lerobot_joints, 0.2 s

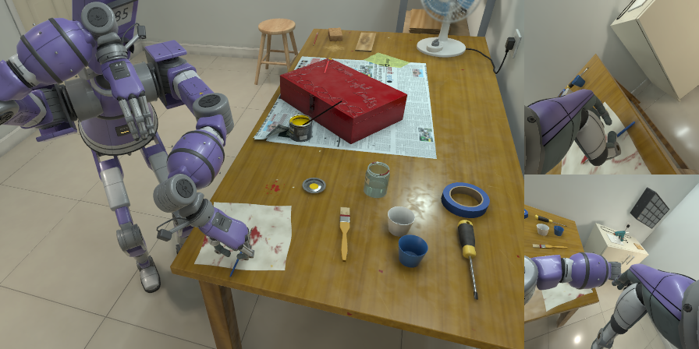R joints 160 18 -71 104 -92 108 -95, 458 22 304, 0 0 -100, 100 0 0, 96, tips 15 -12 123, 21 106 124, 4 106 125, -13 107 122. L joints 131 7 -96 52 57 -95 85, 706 113 29, -12 13 -98, -71 -71 0, 6, tips 17 -32 106, 18 -62 108, 6 -44 74, -10 -40 66. Torso joints 213. Camera 1293 -64 767, -71 32 -63, 45 89 -6
{"right_j1.pos": 159.7, "right_j2.pos": 18.0, "right_j3.pos": -70.7, "right_j4.pos": 103.9, "right_j5.pos": -91.8, "right_j6.pos": 108.3, "right_j7.pos": -95.4, "right_grip.pos": 100, "right_thumb_x.pos": 14.9, "right_thumb_y.pos": -12.0, "right_thumb_z.pos": 123.1, "right_index_x.pos": 21.1, "right_index_y.pos": 105.6, "right_index_z.pos": 124.2, "right_middle_x.pos": 3.9, "right_middle_y.pos": 106.3, "right_middle_z.pos": 125.3, "right_ring_x.pos": -12.6, "right_ring_y.pos": 106.7, "right_ring_z.pos": 121.6, "left_j1.pos": 130.7, "left_j2.pos": 7.5, "left_j3.pos": -95.7, "left_j4.pos": 51.8, "left_j5.pos": 57.3, "left_j6.pos": -95.0, "left_j7.pos": 85.1, "left_grip.pos": 6, "left_thumb_x.pos": 17.5, "left_thumb_y.pos": -32.0, "left_thumb_z.pos": 106.4, "left_index_x.pos": 17.8, "left_index_y.pos": -62.0, "left_index_z.pos": 107.8, "left_middle_x.pos": 6.2, "left_middle_y.pos": -43.7, "left_middle_z.pos": 74.4, "left_ring_x.pos": -10.0, "left_ring_y.pos": -40.4, "left_ring_z.pos": 66.1, "t1.pos": 213.3}

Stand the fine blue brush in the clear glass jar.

{"right_j1.pos": 159.9, "right_j2.pos": 17.9, "right_j3.pos": -70.6, "right_j4.pos": 103.7, "right_j5.pos": -91.7, "right_j6.pos": 108.4, "right_j7.pos": -95.5, "right_grip.pos": 100, "right_thumb_x.pos": 14.9, "right_thumb_y.pos": -12.0, "right_thumb_z.pos": 123.1, "right_index_x.pos": 21.1, "right_index_y.pos": 105.6, "right_index_z.pos": 124.2, "right_middle_x.pos": 3.9, "right_middle_y.pos": 106.3, "right_middle_z.pos": 125.3, "right_ring_x.pos": -12.6, "right_ring_y.pos": 106.7, "right_ring_z.pos": 121.6, "left_j1.pos": 130.6, "left_j2.pos": 7.4, "left_j3.pos": -97.6, "left_j4.pos": 51.8, "left_j5.pos": 58.5, "left_j6.pos": -93.7, "left_j7.pos": 86.0, "left_grip.pos": 7, "left_thumb_x.pos": 17.5, "left_thumb_y.pos": -31.8, "left_thumb_z.pos": 106.5, "left_index_x.pos": 17.6, "left_index_y.pos": -62.2, "left_index_z.pos": 107.9, "left_middle_x.pos": 6.2, "left_middle_y.pos": -43.7, "left_middle_z.pos": 74.5, "left_ring_x.pos": -10.0, "left_ring_y.pos": -40.4, "left_ring_z.pos": 66.7, "t1.pos": 212.0}
